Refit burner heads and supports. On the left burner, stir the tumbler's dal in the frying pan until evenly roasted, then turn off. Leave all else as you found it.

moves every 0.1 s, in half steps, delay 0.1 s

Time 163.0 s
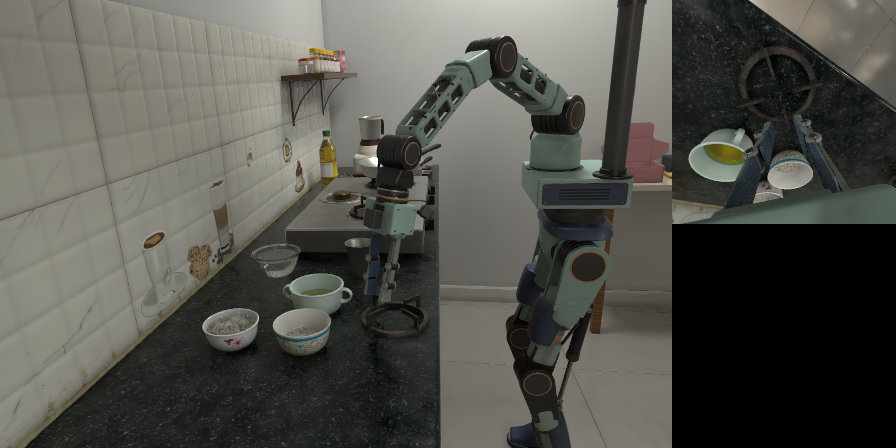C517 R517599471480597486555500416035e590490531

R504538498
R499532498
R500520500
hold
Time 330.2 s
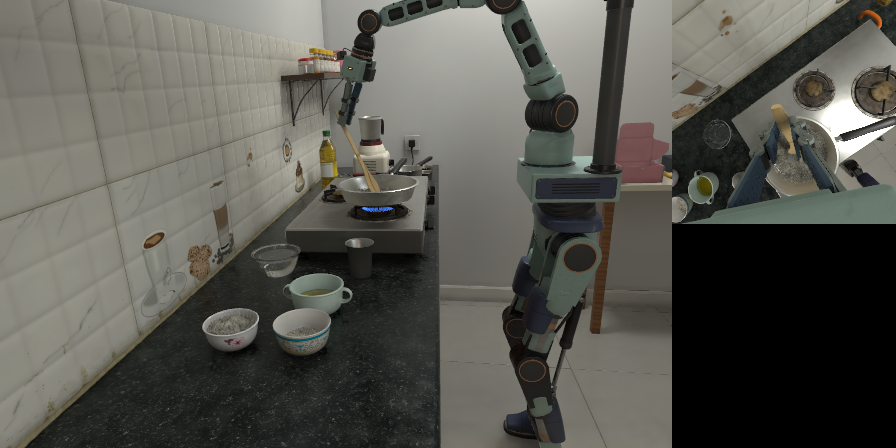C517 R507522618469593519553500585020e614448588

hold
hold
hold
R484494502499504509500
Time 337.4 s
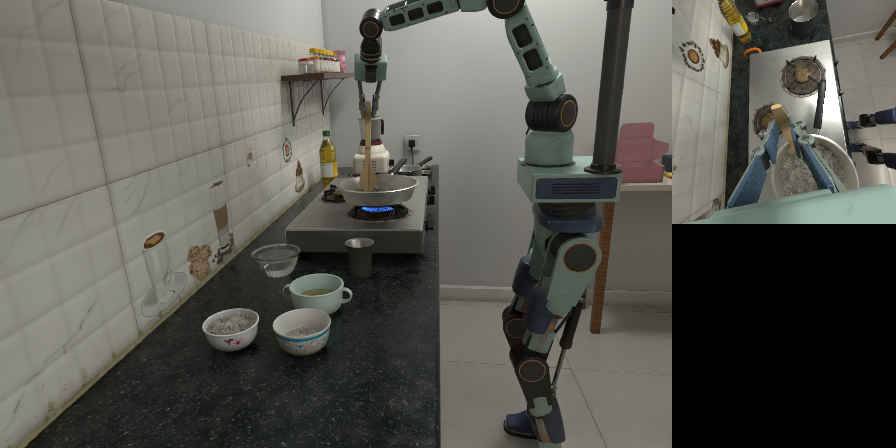C517 R528520640497587550600505497020e613451579

R554502489496512480500
R551506477491512482500
R547510468485512485500
R537512459482512488500
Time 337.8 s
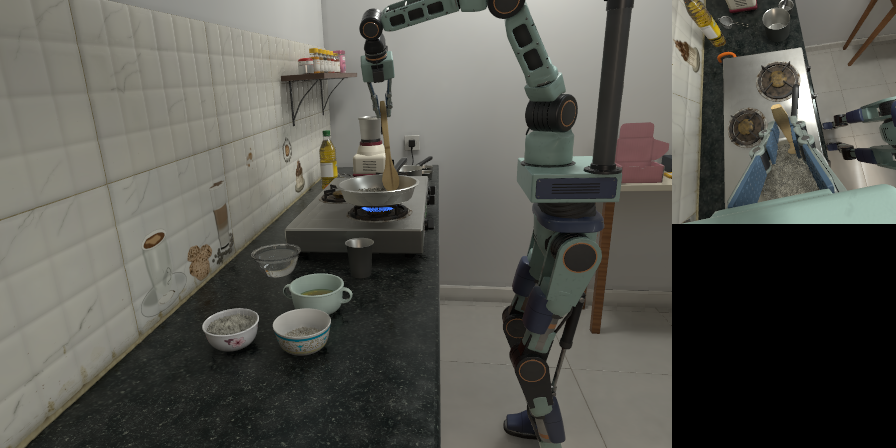C517 R539520637513588546599491489020e613451578

R526516453479512491500
R514518449479510496500
R503518449479510502500e497502499
R490518450480512508500
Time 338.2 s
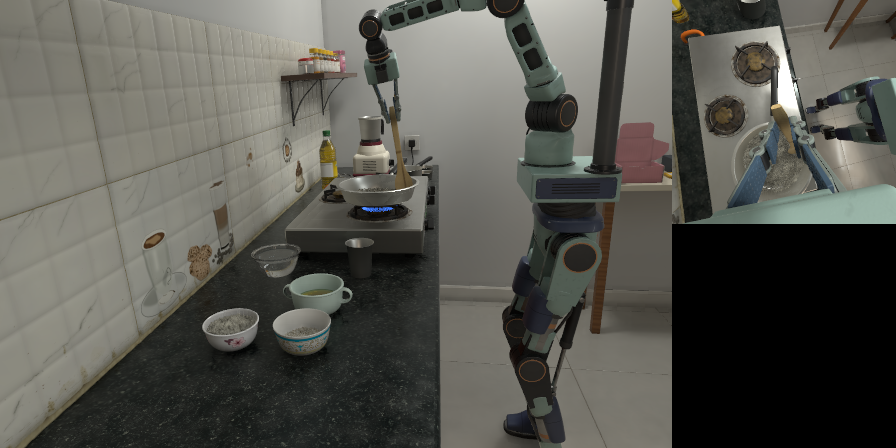C517 R544524627521593531597484483020e613450580

R478518453481512512500
R466516464485512517500
R455514475491512521500
R451508492496512523500
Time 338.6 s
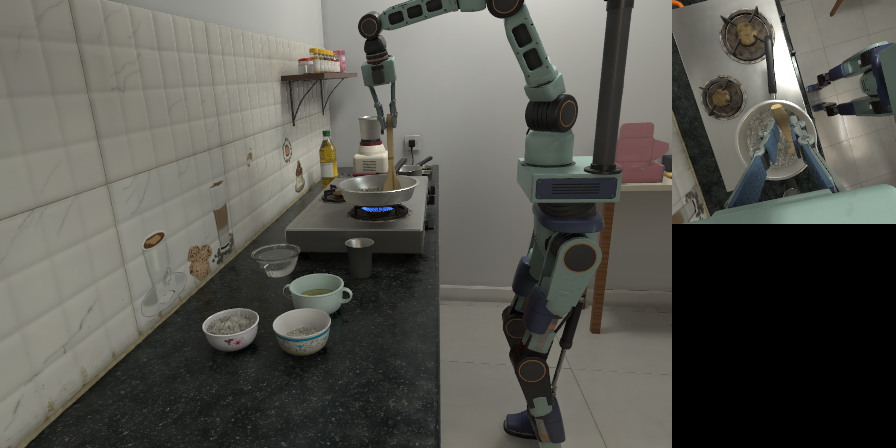C517 R538528618513598518597491476020e613450580

R452502504503512523500
R459496521509510522500
R465492531514510518500
R478488541518512512500
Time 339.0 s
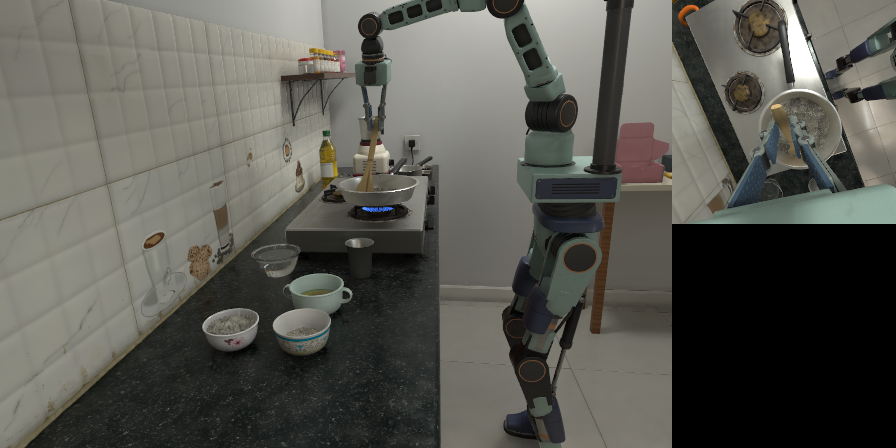C517 R529528620499598521594508468020e613450580

R488484550521512509500
R503482550523510504500e499506483
R518480549523510497500e496508480
R532480541520512490500
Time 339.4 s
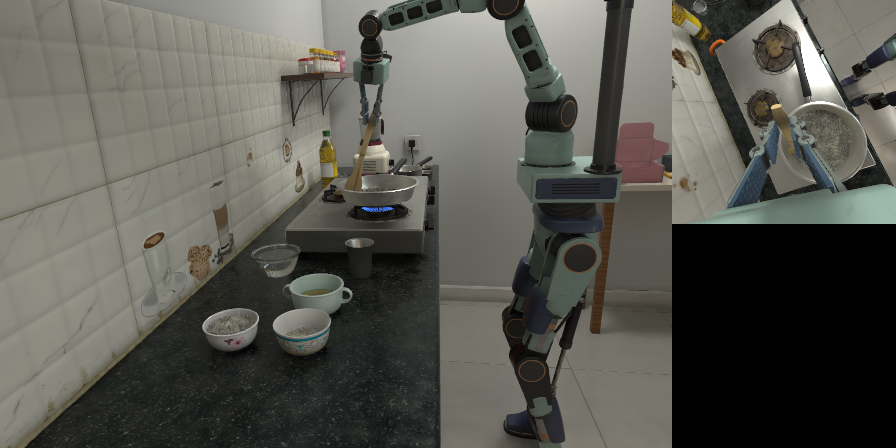C517 R527524630497593535591517462020e612451578

R540482535516512487500
R548486523513512484500
R554488510507512480500
R554490495500510478500
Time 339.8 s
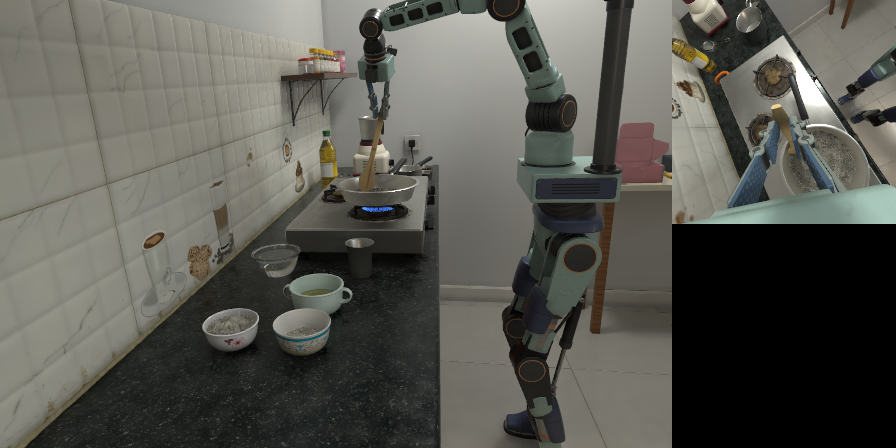C517 R537521637510589545589513456020e612452575

R550496484494510481500
R545500468487512484500
R536506457482512488500
R521510450480512493500e496502502
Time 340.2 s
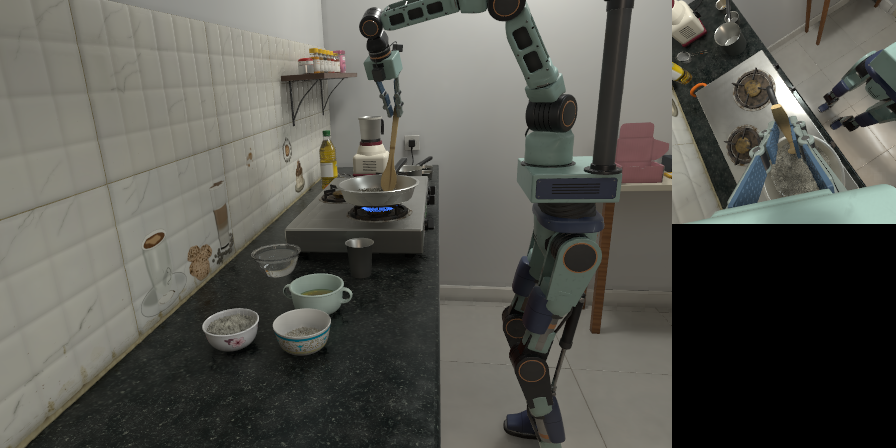C517 R547520632525589538586498449020e612452575

R509514449480510498500e496502500
R492518449481510506500e499500503
R477518455482512514500e500498504
R464514476490512519500
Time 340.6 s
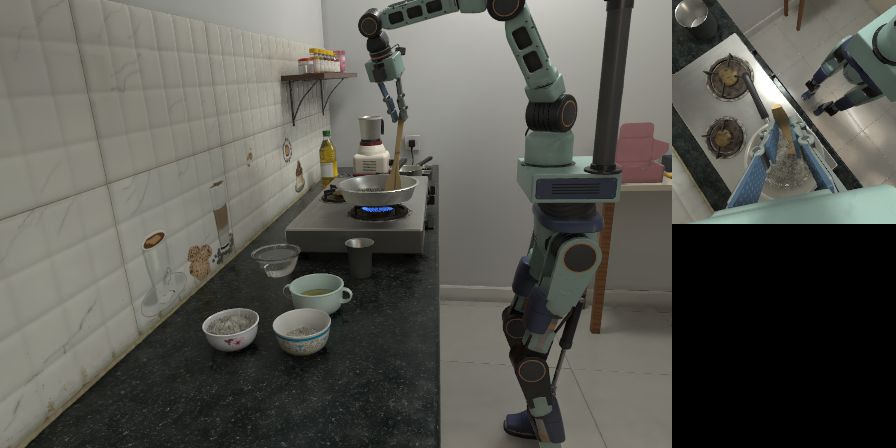C517 R548523621526594523582491443020e612452576

R458510498499510520500
R469502519511510515500
R488492535516510508500
R518486523512508497500
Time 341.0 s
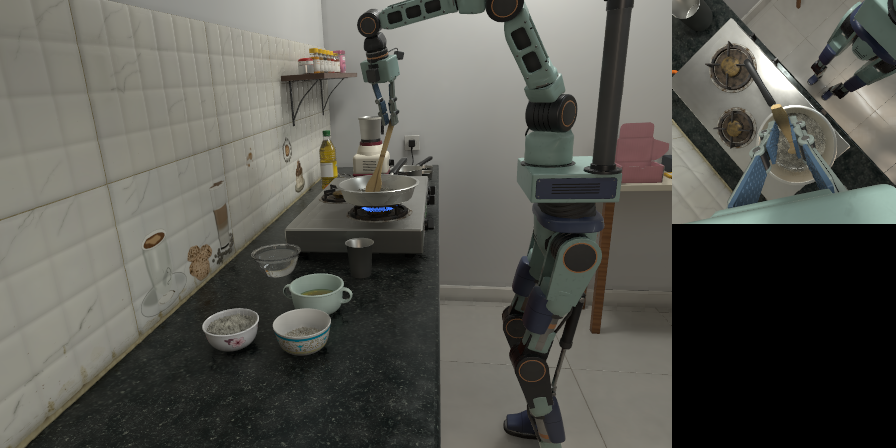C517 R541525622517596524577502436020e611452576

R536488503504508488500
R527492498
R510498498500502496500
hold
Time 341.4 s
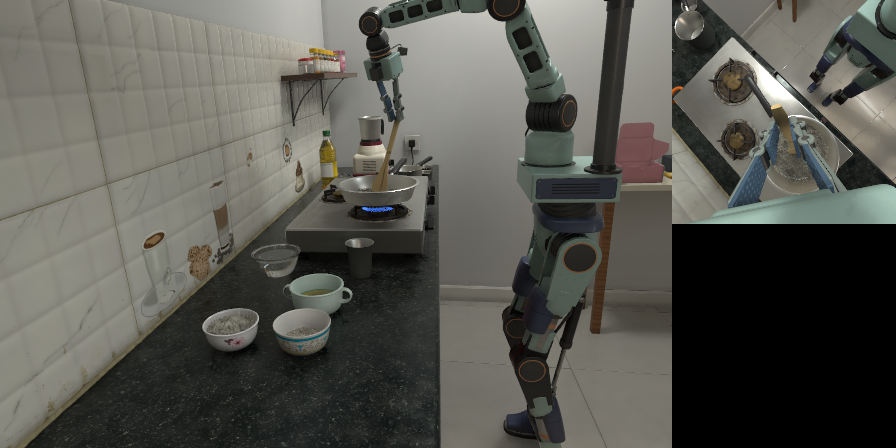C517 R546523623523594526574501433020e612452575

R500500500
hold
hold
hold
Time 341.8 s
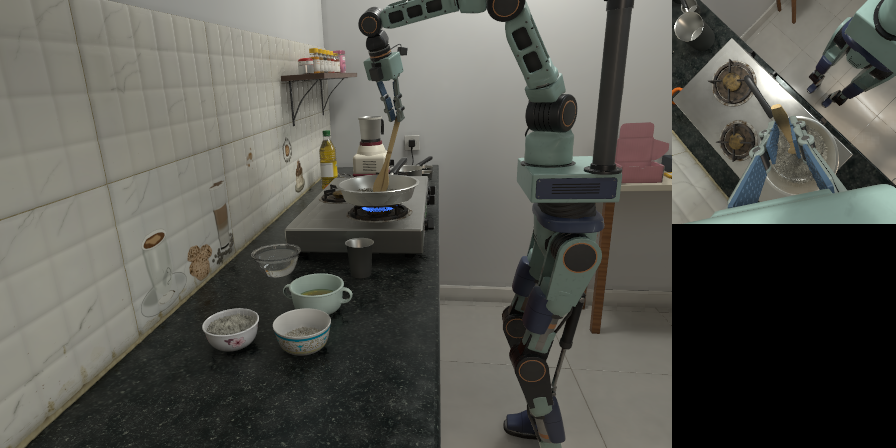C517 R546523623523594526574500433020e612452575

hold
R497500503
R490496519507496501500
R480492536515492505500
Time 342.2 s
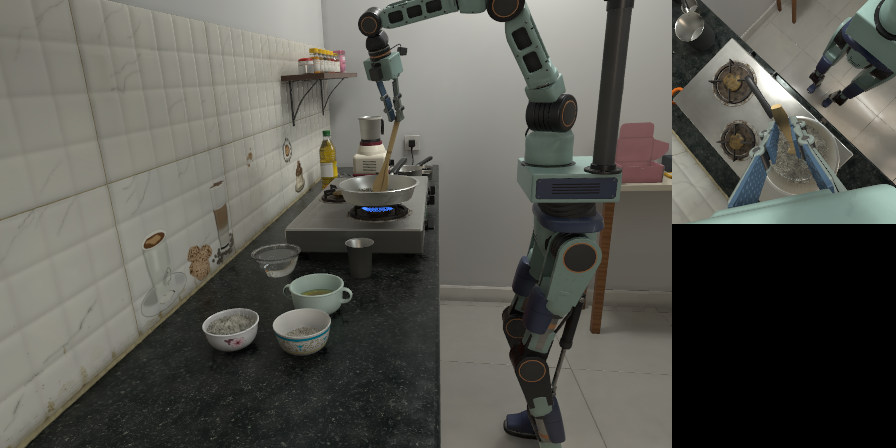C517 R545523624523594527574501433020e612452575

R463496532513490512500
R451506518507490517500
R448516495497490519500e498502496
R452520477488488518500
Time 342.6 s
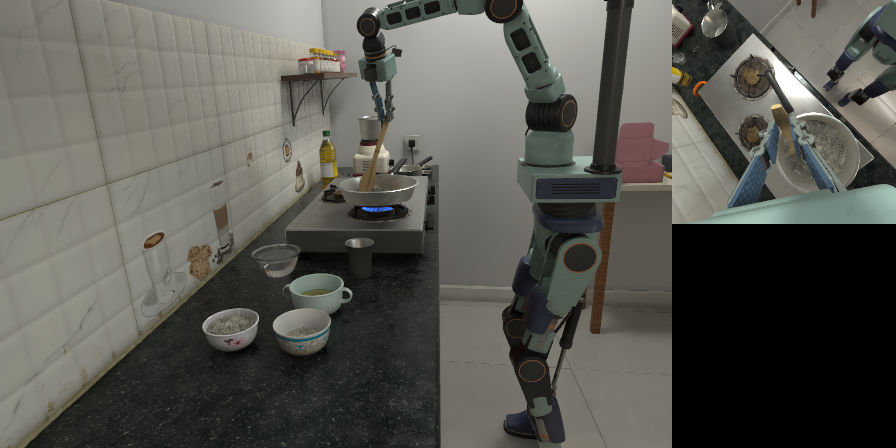C517 R537523629513593534578512439020e610453575

R464522461484488513500
R481520454479488506500
R499516451478488498500
R519508456479490491500
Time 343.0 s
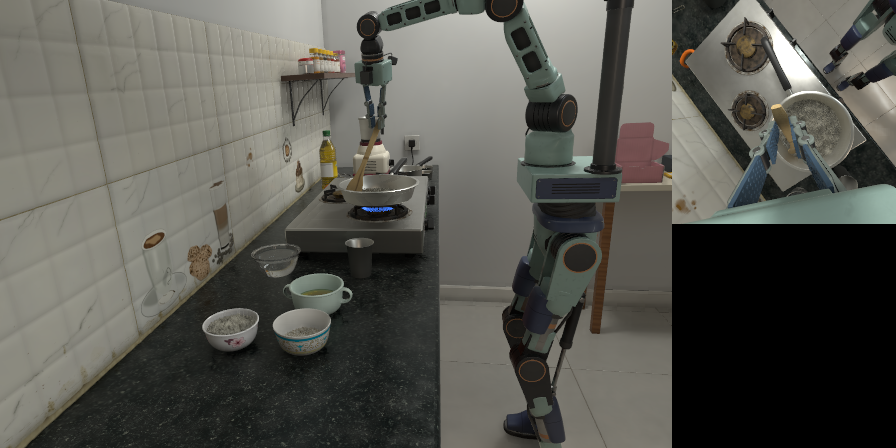C517 R531527621503597523583510444020e611453576

R533504465485490485500
R541500474488488481500
R546494492494488479500
R550488506499488477500
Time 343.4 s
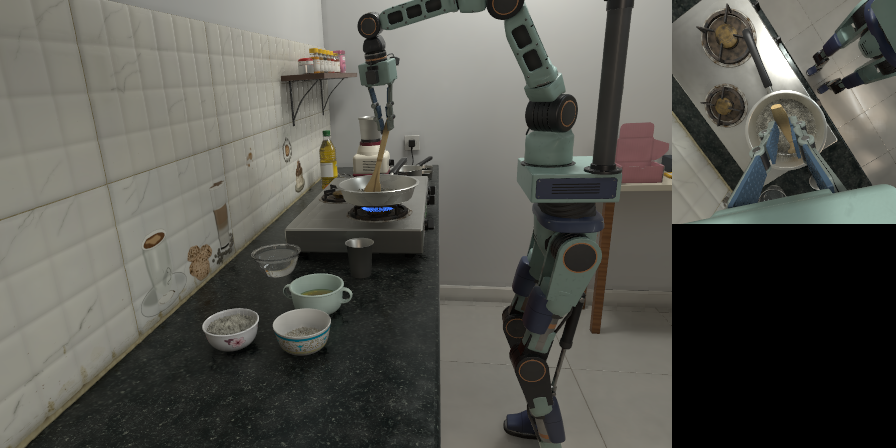C517 R538528614513598513587495451020e612451578

R546484522506490478500
R537482532511490480500e493506492
R526482543515488485500
R516482550519488488500
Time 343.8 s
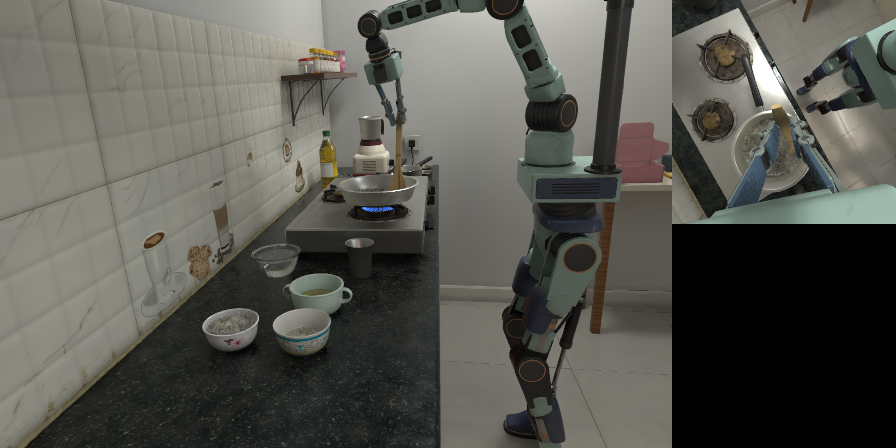C517 R547524619526594520589484458020e612451578

R503482555521488494500
R490482554522490500500
R477486550522490506500
R470488547519488510500
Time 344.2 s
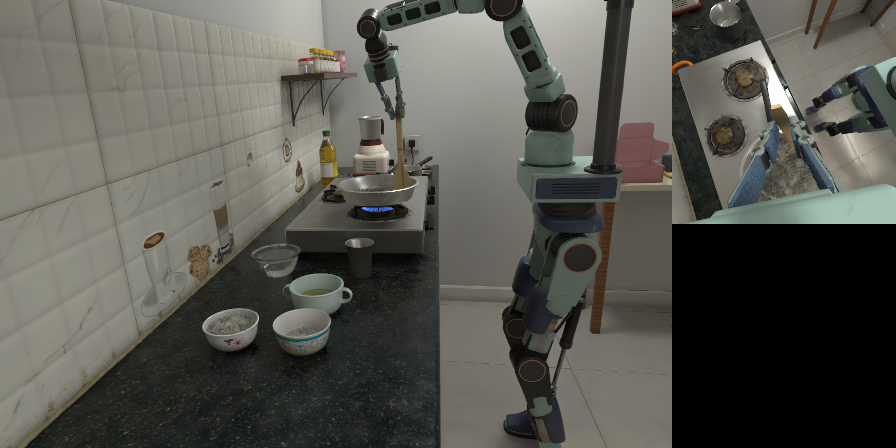C517 R547521631527589536592487463020e611452578

R459492538516488513500
R451496529511488517500e501502491
R447500518506488521500
R444504506503488523500
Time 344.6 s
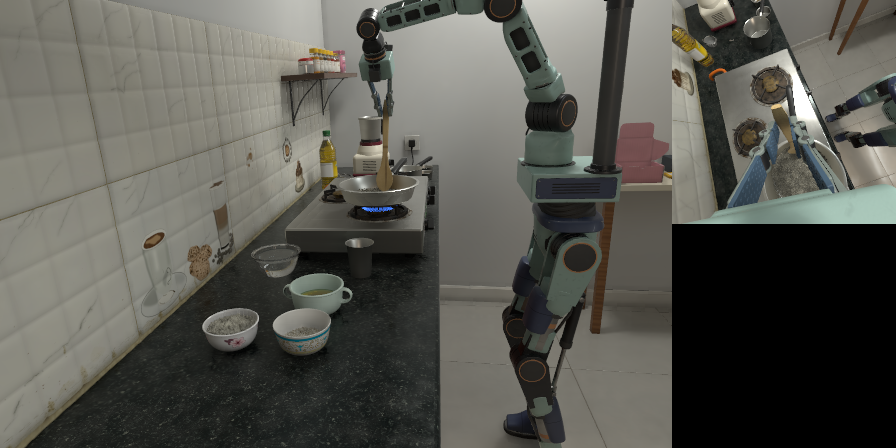C517 R538519639514587547596501471020e610453577

R445506492496488521500
R447510481490488519500
R454514471488488518500
R461516464485488515500
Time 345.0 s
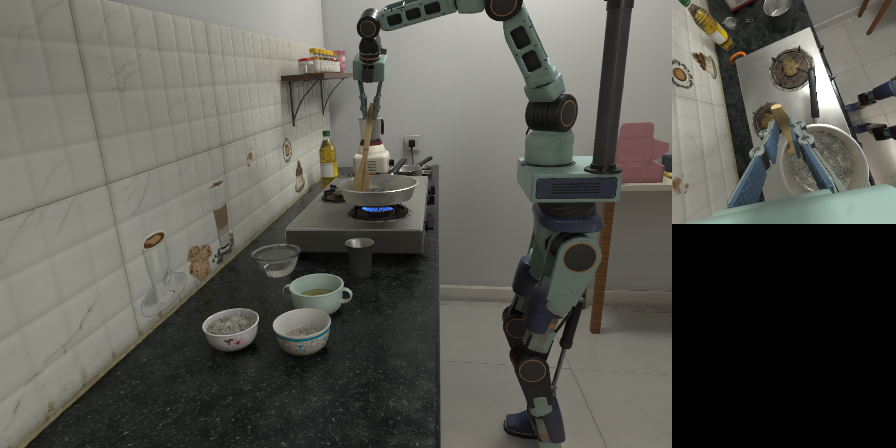C517 R526521636497589545597514479020e611452577

R471518456480488508500
R480518452478490505500
R497518450478490498500
R513514452480488493500
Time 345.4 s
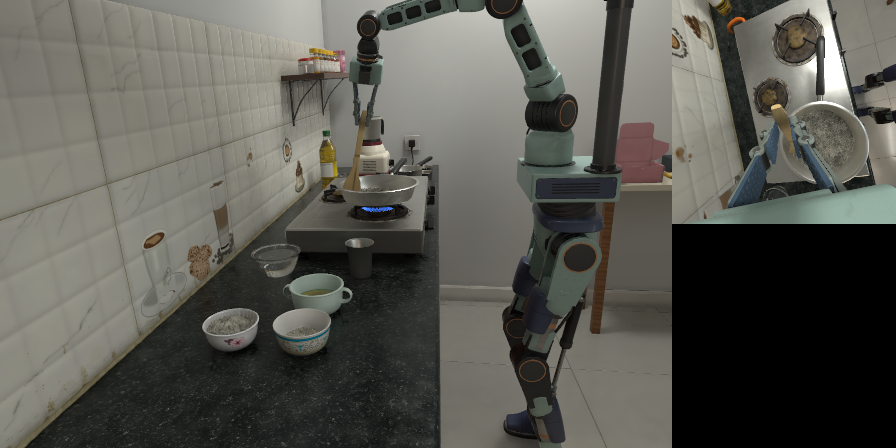C517 R520525627489595531597516484020e612451580

R528510463485488485500
R541506479490488480500e496502502
R544500497497490477500
R544492512505490476500
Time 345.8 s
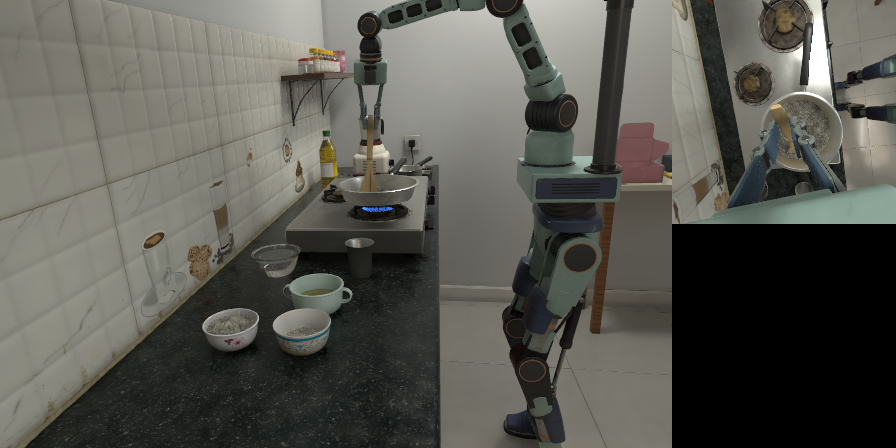C517 R527527620498598521600504492020e613450582

R538486530513490479500
R526482543517490484500
R509480548521490494500
R490480549522488500500
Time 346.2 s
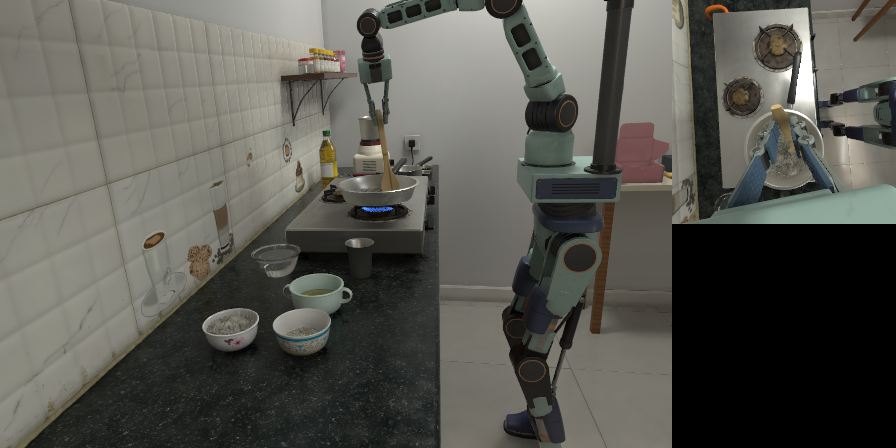C517 R534524627509595531600491499020e612450581

R471484540518490508500
R456490529513490516500
R450498505501490519500
R456504481492490516500
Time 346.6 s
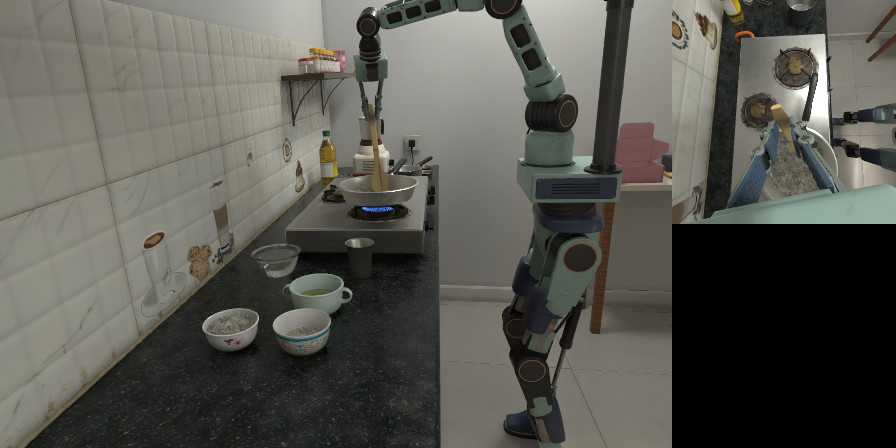C517 R527521634499591542600499506020e612451581

R480508473489490505500
R505508474490490496500
R511504485493494494500
R507502495
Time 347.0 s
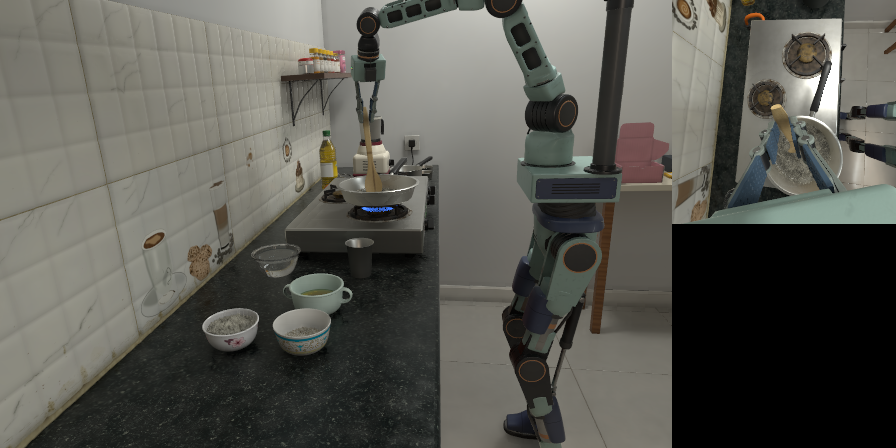C517 R524522629494594535599501513020e612450582

hold
hold
hold
hold
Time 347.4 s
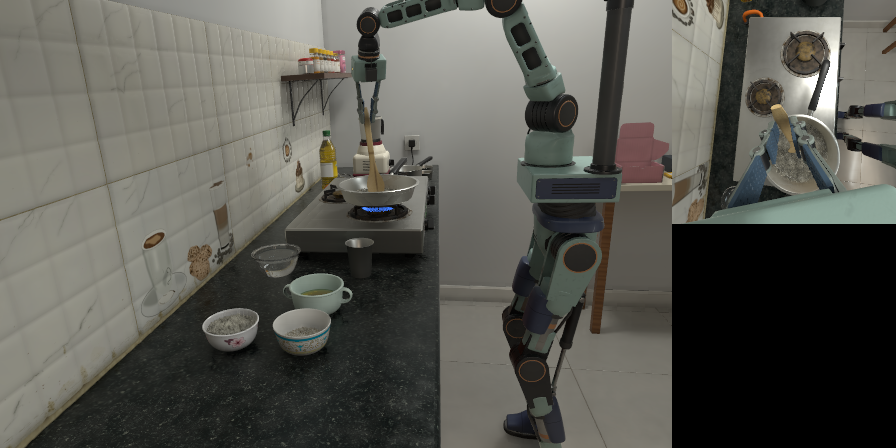C517 R524523629495594534599501513020e612450583

hold
hold
hold
R499498503501498502500
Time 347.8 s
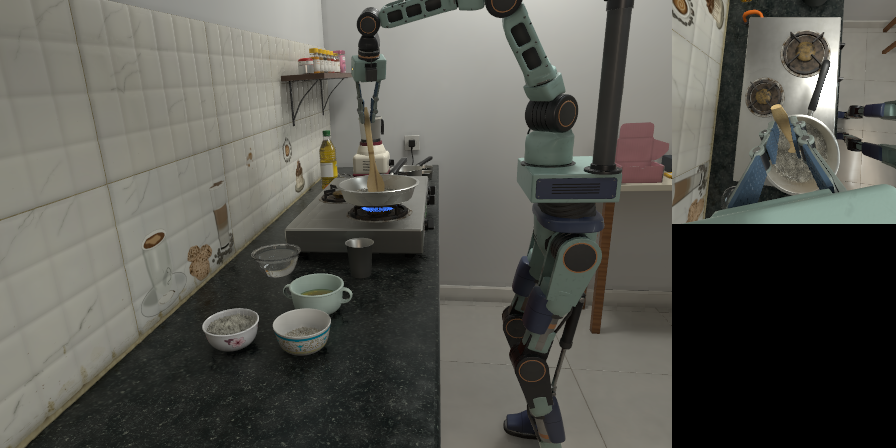C517 R524523629495594534599501513020e612450583

R486494512507496506500
R476490525512492508500
R484488535516490502500e498504490
R506488536517492493500
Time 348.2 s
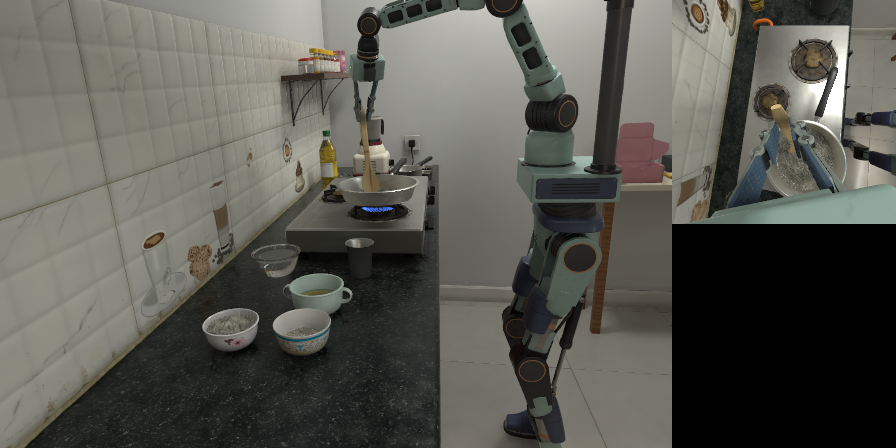C517 R521521633490591539598503518020e613450583

R525494524512492487500
R536502509505492481500
R538508493497492477500
R537512479491492478500
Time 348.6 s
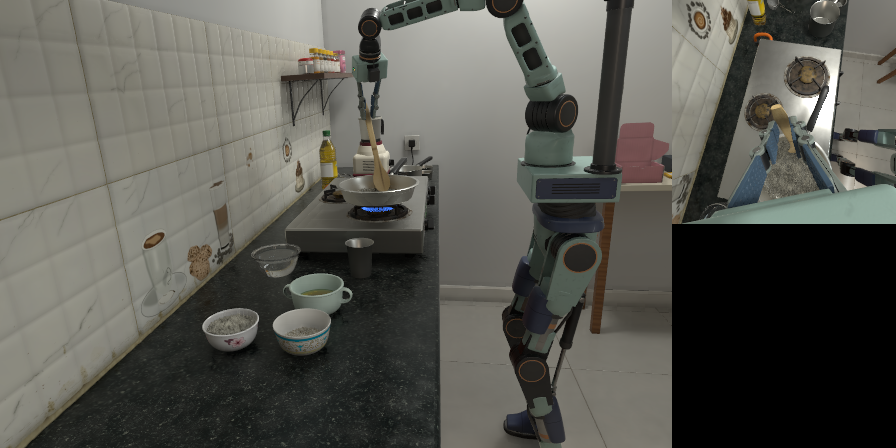C517 R527521637497589545597491524020e613450581

R526518463482492483500
R517520452478492489500
R504522446476492495500
R490522444475494502500
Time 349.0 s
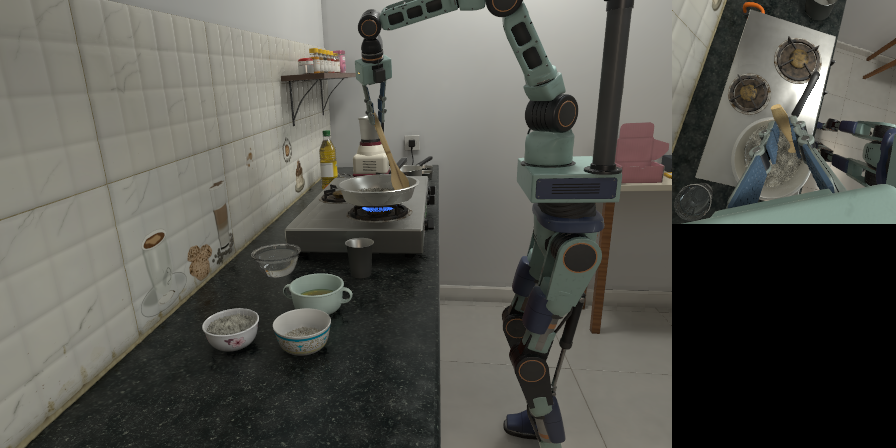C517 R532524629504594534594484532020e613450583

R474518446475494508500
R461512451478492515500
R447506461482492520500e501498502
R442500474488492524500e502500499
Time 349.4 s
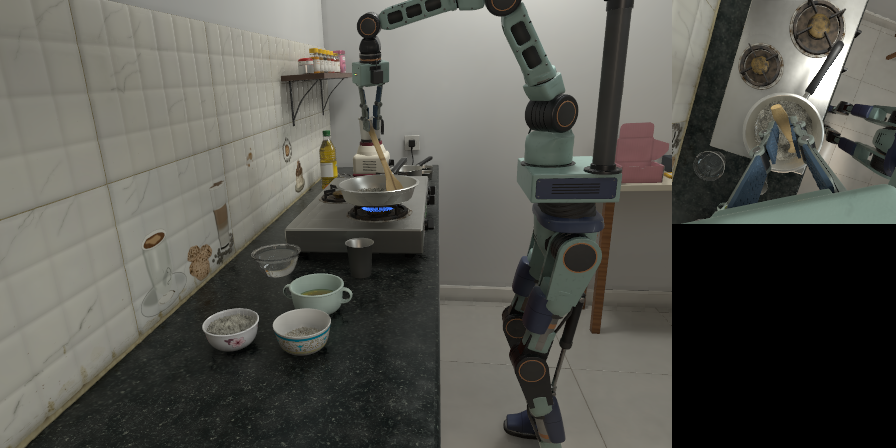C517 R525528617496598518592497539020e613449585

R437494489497492525500
R439488503502492527500
R443482519510492524500
R453478532515494520500
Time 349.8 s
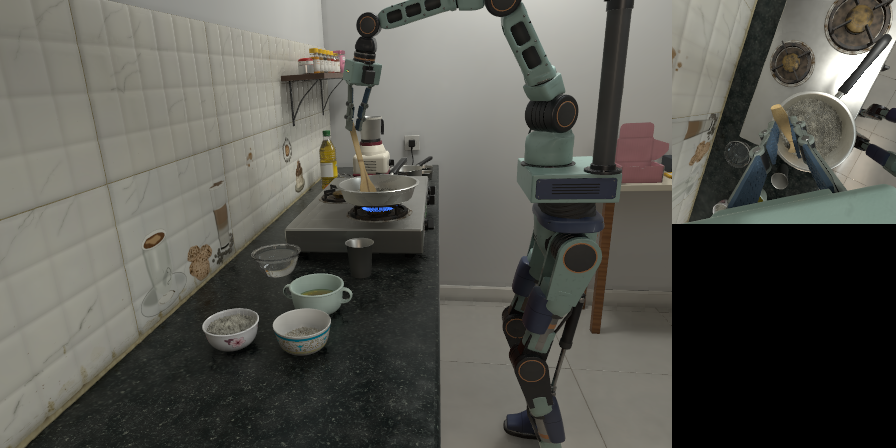C517 R512526616477596515589514544020e613449585

R463476541519494516500
R475478545523492510500
R488482544524492505500
R498484544523492499500
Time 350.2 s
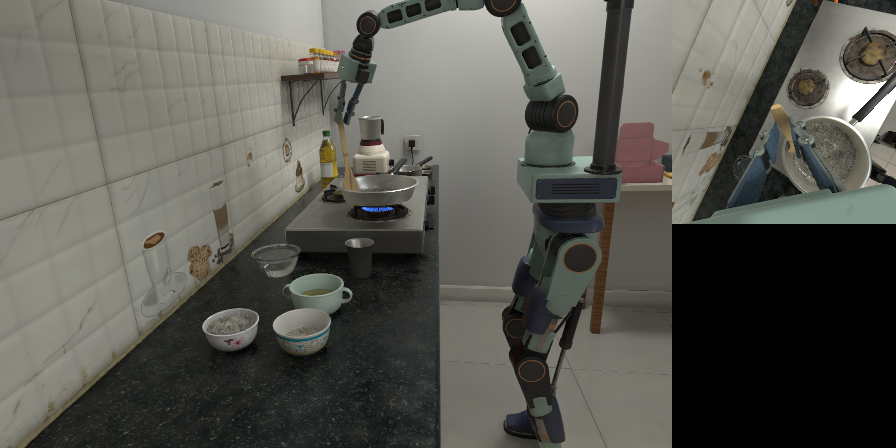C517 R505521625467590528585515551020e613450585

R510488541523492493500
R519492536521492487500
R528498527517492482500
R535502518511492480500
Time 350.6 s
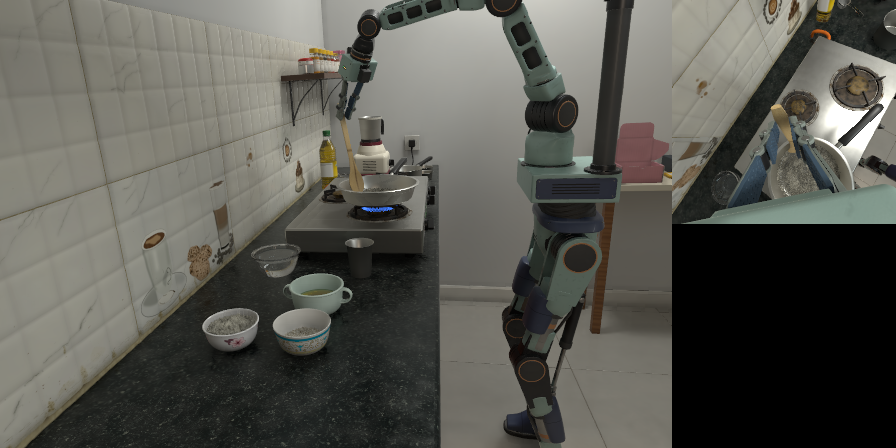C517 R507519633471587540582501558020e613450584

R542508507506492478500
R542512496499494477500e497502497
R541516483493494477500e495502498
R536518472489492479500
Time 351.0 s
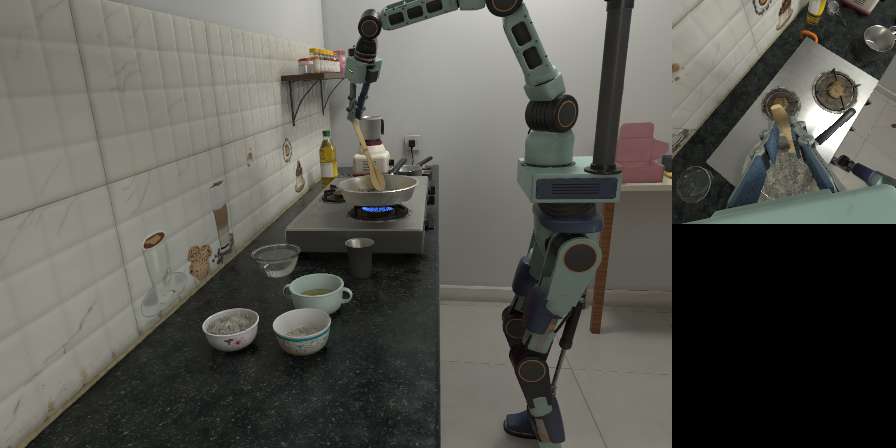C517 R516521634482589541577487562020e613450584

R531520459484492483500
R522520452479492487500
R503518445476492495500
R485512441476492504500
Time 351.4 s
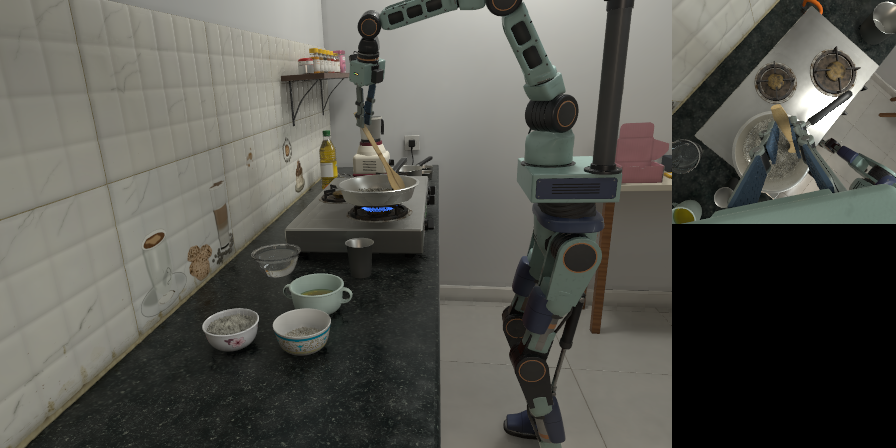C517 R522526625491595529571486569020e613449585

R466504449479494511500
R453496459482492518500
R444490475488492524500
R443482493497492525500
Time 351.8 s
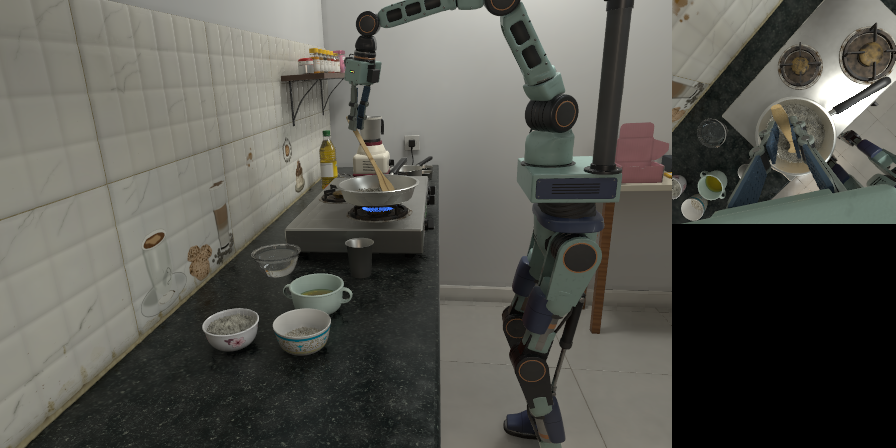C517 R514526615480597514568503574020e613449587

R446478511507490523500
R456480524514490518500
R475484534520492511500
R494488537520492502500e502500488
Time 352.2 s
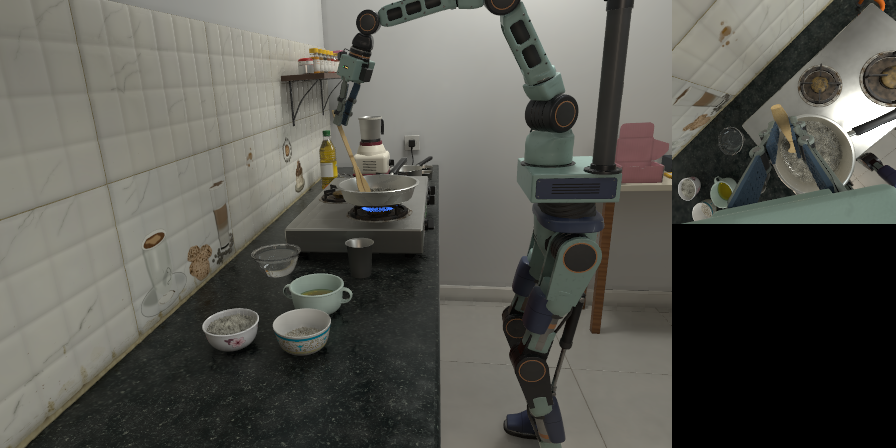C517 R503522618465592518562508578020e613449588

R516496528516490491500e500502489
R529506512509490485500
R521508487499492487500
R507508469489492494500
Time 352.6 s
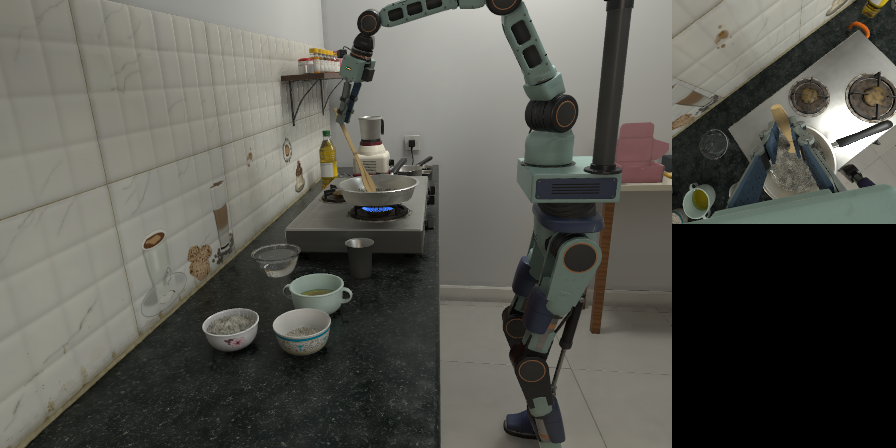C517 R507522622469592524556497583020e614449587

R500506474
R501502491496498500500
hold
hold
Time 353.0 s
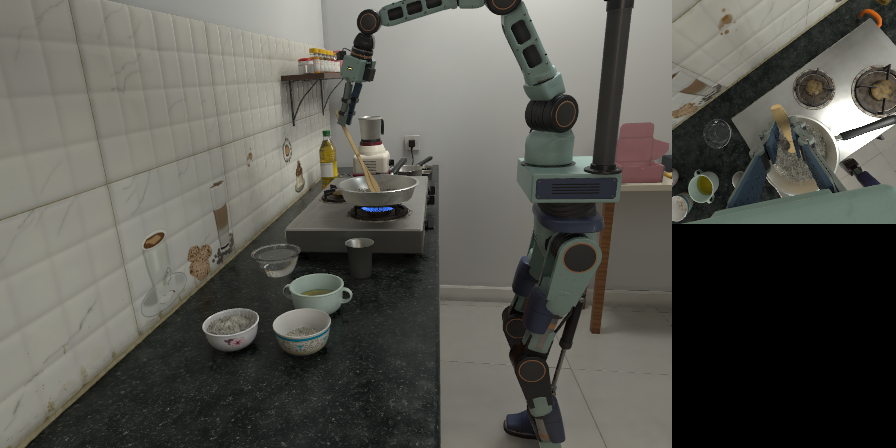C517 R507522618470594518553500585020e614449587

hold
hold
hold
hold
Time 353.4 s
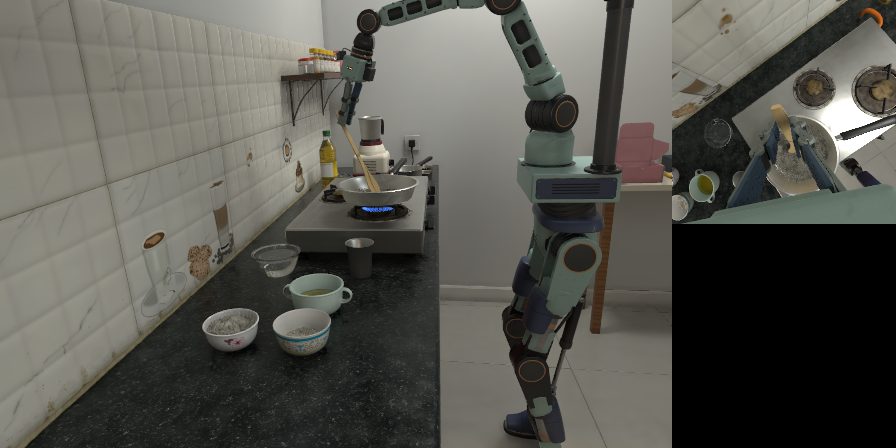C517 R507522618470594518553501585020e613449588

R503502501
R523508508503504490500
R540514518505508481500
R533508534511510485500
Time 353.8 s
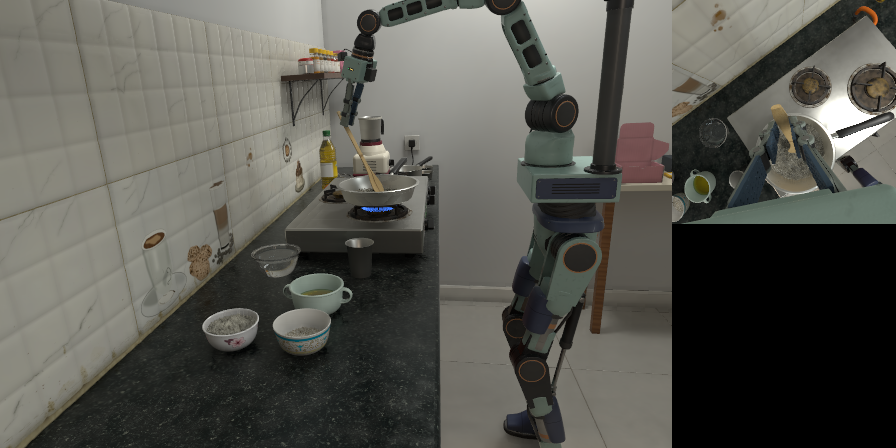C517 R510524619475595520555497584020e614449588

R513496549518510497500
R489486548518508508500
R472482537515508515500
R462484524508508520500
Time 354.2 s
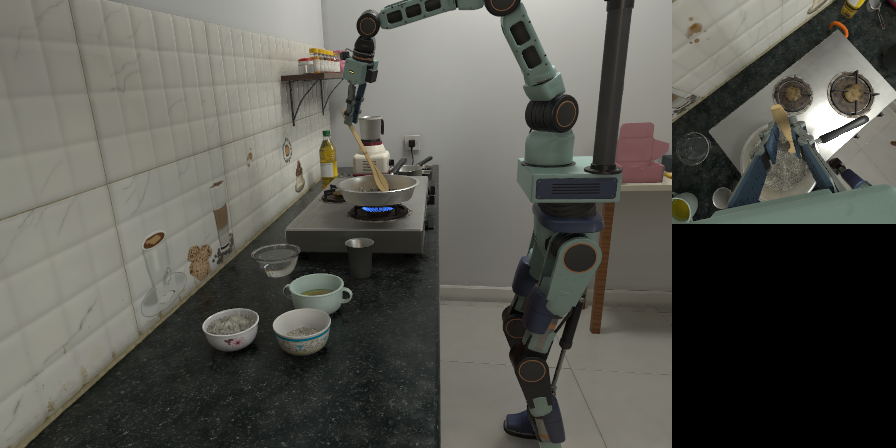C517 R511522628477592532561488579020e612449586

R458486509503508523500
R461490494496508521500
R466496479489508520500
R476502469483508516500
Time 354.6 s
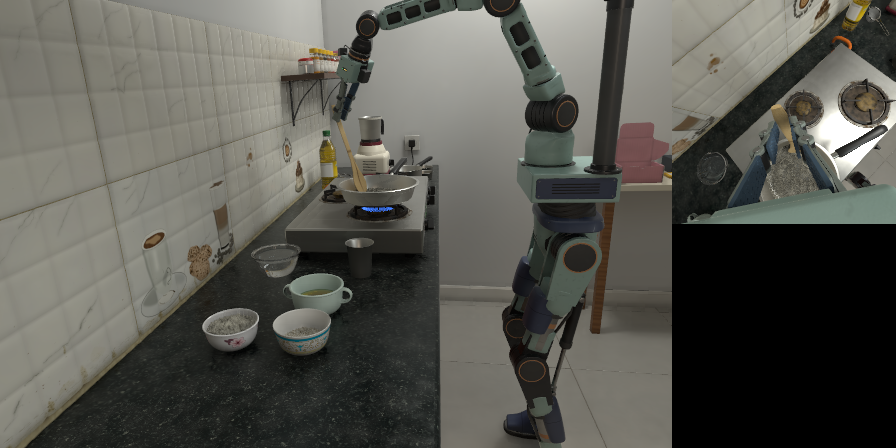C517 R503520629465587534567498575020e612450586

R487506462479508511500
R498510458476508505500
R508514456476508499500e501498502
R519518458475506493500e498500501
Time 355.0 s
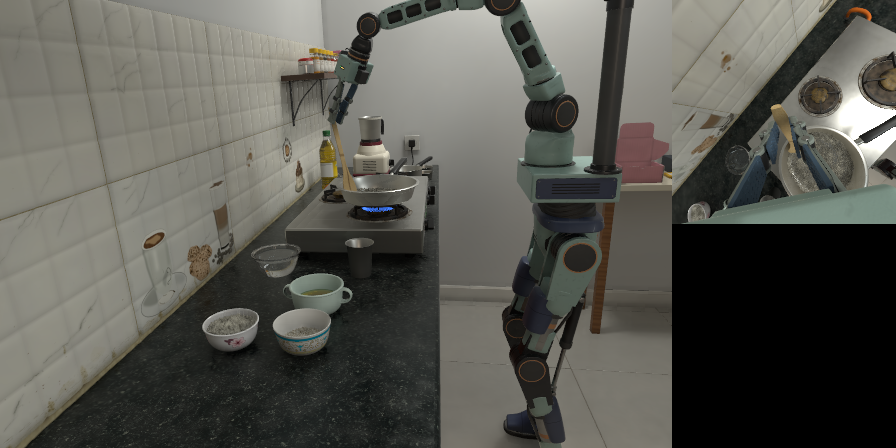C517 R501522621461589522571514569020e613449587

R529522460479506487500
R543522467482508482500
R553520476486508477500
R559518491495508476500
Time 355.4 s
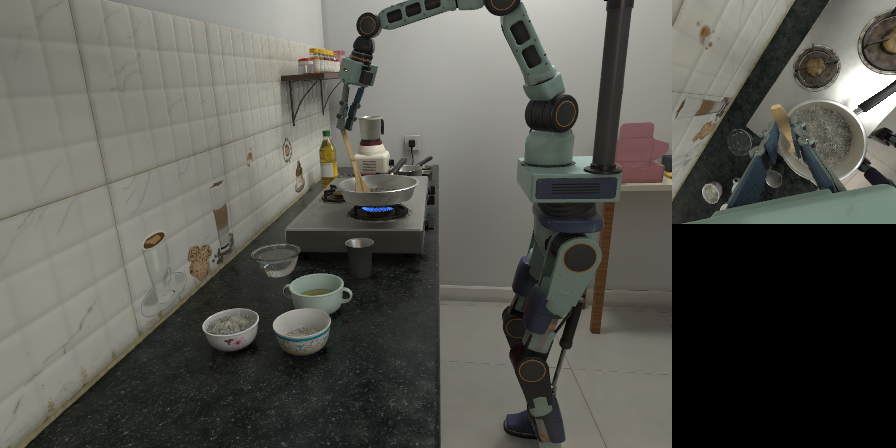C517 R508526613472595510576516563020e613449587

R563516507500508474500
R560510521506506474500
R555504534512508476500
R545496546518508482500
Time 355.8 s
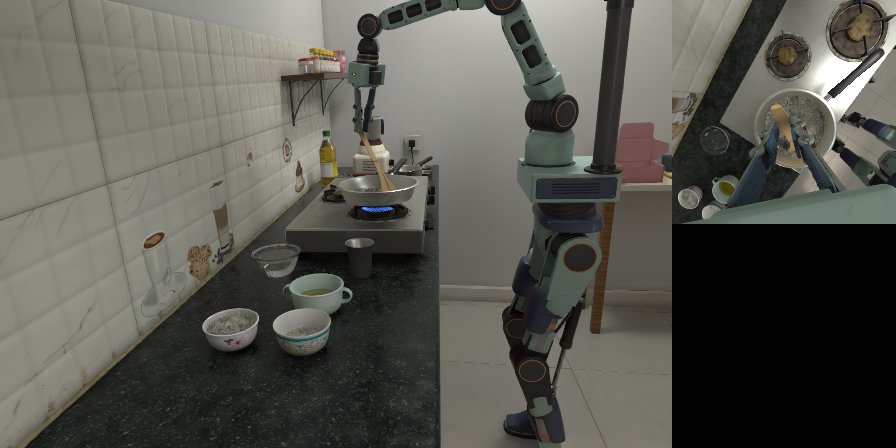C517 R521529615489599513581501559020e613449587

R533488554524506486500
R515482559526506494500
R500480558526508500500e496506484
R487478553523508508500e498506484
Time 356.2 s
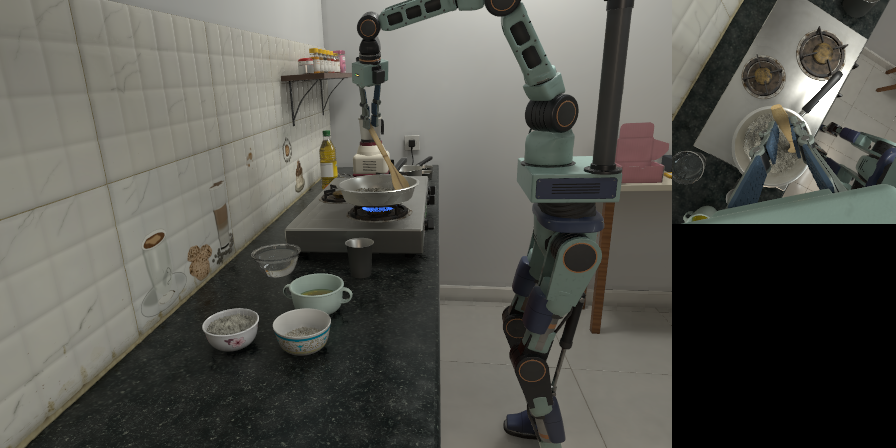C517 R526526627498595530584485553020e613449586

R478478546521508513500
R469480536518508518500
R462482529513508521500
R460488514507508523500
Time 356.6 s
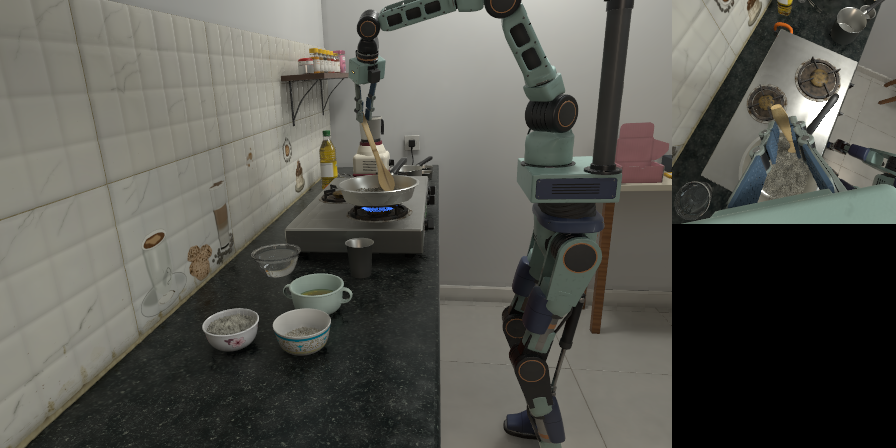C517 R521522636491590543588487545020e612450583

R459492506502508525500
R463496489494506522500
R468500479489506520500
R477508466483508516500
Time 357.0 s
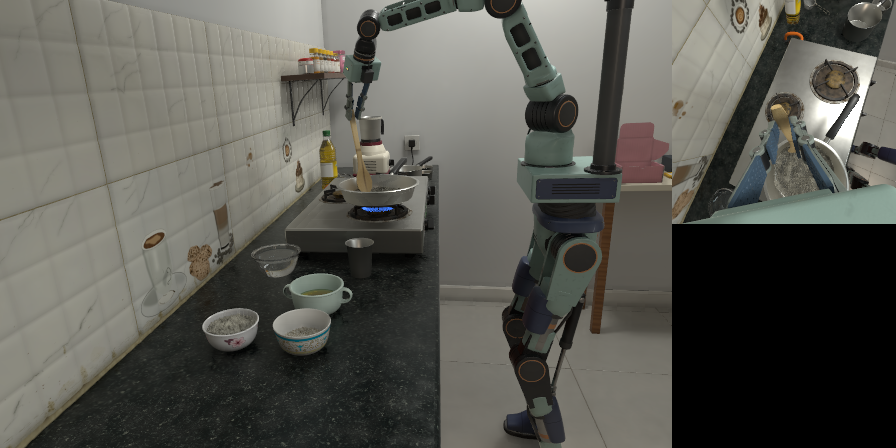C517 R513520636479588543592503540020e612450583

R491514458478508509500
R506514456477508501500
R521518457478508494500
R535518460479508487500
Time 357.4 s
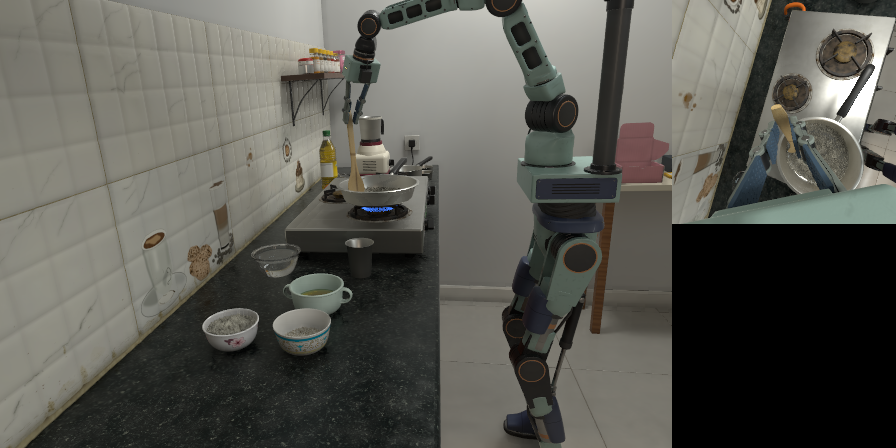C517 R512523628477592531594513533020e613450584

R547518468484508481500
R555512486493508477500e496502495
R559504506501508476500e494504492
R550494527511510480500
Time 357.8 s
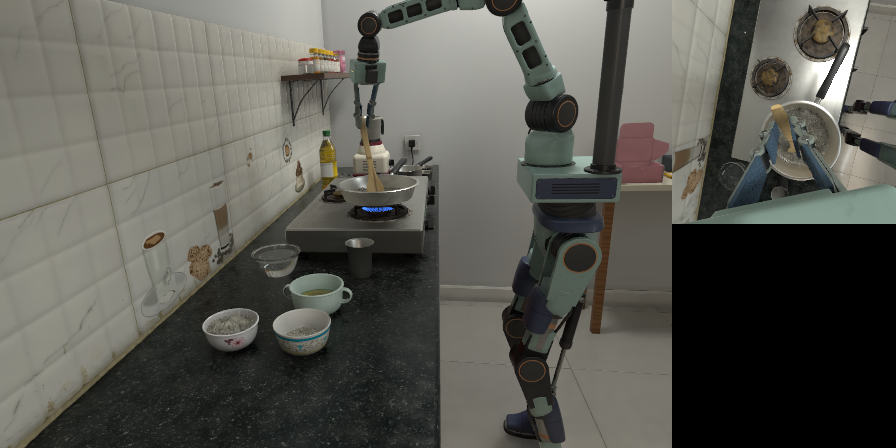C517 R523526623491597523596502526020e613449585

R535486544519510488500
R507482545519508499500
R485482538516510508500
R479494511506510510500
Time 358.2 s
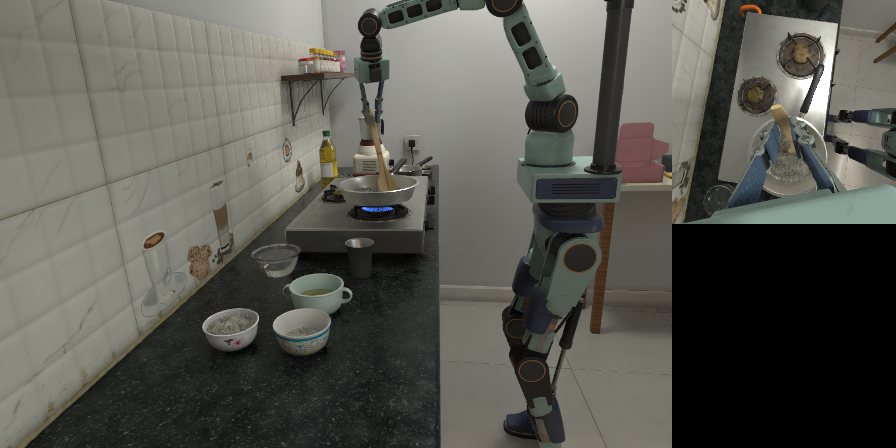C517 R528523631499594535598494519020e613450583

R485504485496508510500
R493506483492504507500
hold
R500500500
